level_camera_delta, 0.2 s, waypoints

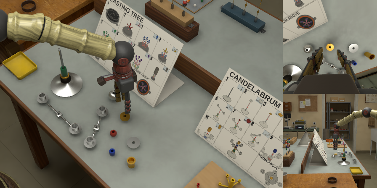R -53 1282 969, 0 100 0, 38 0 -93, 54. Camera 1382, 1 78 62, 100 -1 0

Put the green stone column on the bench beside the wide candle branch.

R496441503500492501500
